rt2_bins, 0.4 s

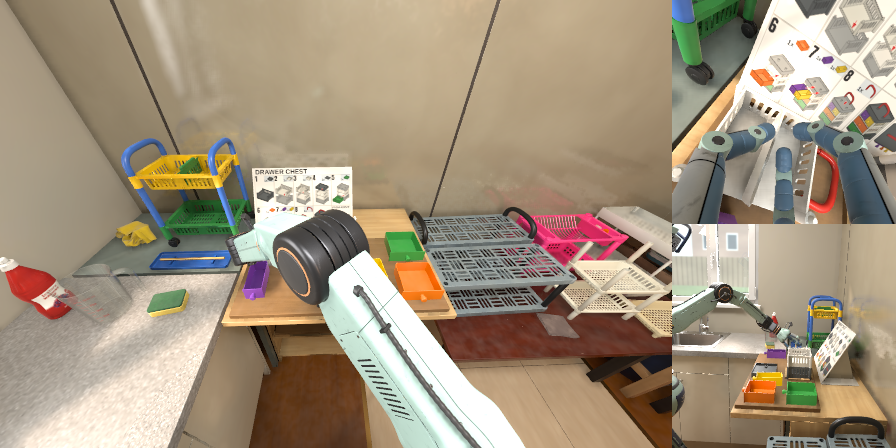R 725 230 108, 79 -21 -57, -26 -97 0, 22, tips 0 -19 147, 17 10 147, -17 9 147. Base. Camera 54 184 653, 76 -24 -61, -30 -95 0

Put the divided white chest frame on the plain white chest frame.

0 128 127 97 128 128 128 215 128 128 128 128 128 128 128 128 128 128 128 128
